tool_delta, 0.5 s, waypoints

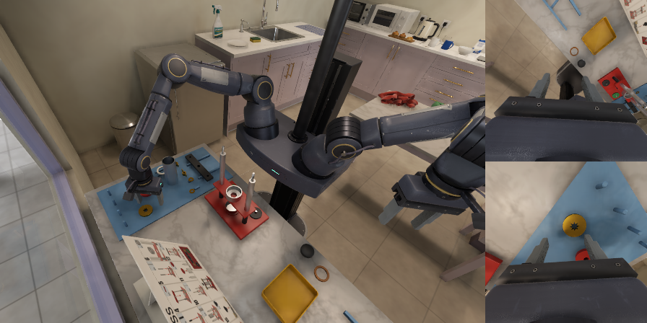R -286 717 487, 0 100 0, -100 0 5, 71. L 391 397 254, 0 100 0, -99 0 12, 63. Base. Camera 762, 7 70 72, 100 -9 0

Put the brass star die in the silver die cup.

R517519501499500509500 L500500500 B500500500
